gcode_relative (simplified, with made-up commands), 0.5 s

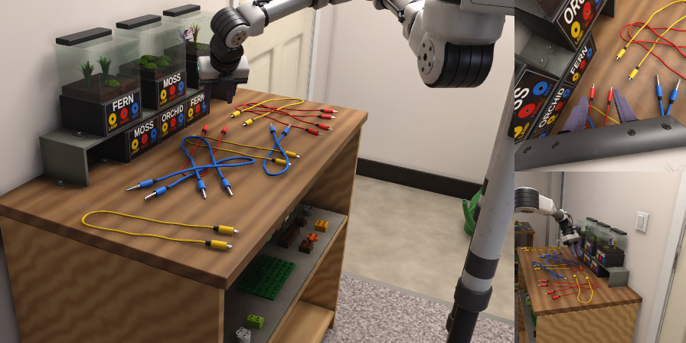R 760 -91 95, 32 -40 -86, -77 -64 1, 44. Camera 166 1032 525, 35 -83 -44, -91 -42 5

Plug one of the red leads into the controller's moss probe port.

G91 G1 X28.5 Y3.2 Z-38.7 A-0.4 B-0.9 C-15.1 S23.8
